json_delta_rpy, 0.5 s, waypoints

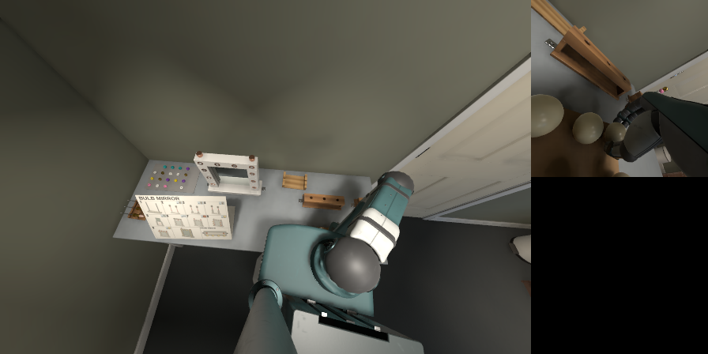R 261 -120 49, 8 -22 -97, 92 -36 16, 32, tips 15 23 124, 21 70 125, 4 70 125. Base. Head 12 62. Camera 3 187 1028, 46 10 -88, 22 -98 0

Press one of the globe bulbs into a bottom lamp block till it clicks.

{"arm": {"position": {"x": 0.1, "y": 0.1, "z": 0.0}, "rotation": {"roll": -0.1, "pitch": 0.0, "yaw": -0.1}, "grip": 0.17, "thumb": {"thumb_x": 2.0, "thumb_y": 19.0, "thumb_z": -4.0}, "index": {"index_x": -1.0, "index_y": -13.0, "index_z": -3.0}, "middle": {"middle_x": 0.0, "middle_y": -7.0, "middle_z": -2.0}}, "base": {"forward": 0.1, "left": 0.0, "turn_left": 0.0}}
